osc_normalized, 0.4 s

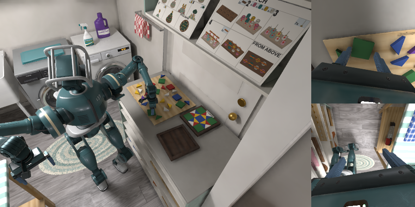R 307 -370 314, 0 0 -100, 0 -100 0, 110. L 216 405 40, -1 0 -100, -83 56 1, 67. Base. Camera 912 -261 1099, -49 50 -72, 71 70 0

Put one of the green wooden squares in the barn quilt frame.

[0.000, 0.000, 0.000, 0.000, 0.000, 0.000, -1.00, -0.001, -0.001, -0.049, 0.000, 0.000, 0.000, -0.22, 0.000, 0.000, 0.000]
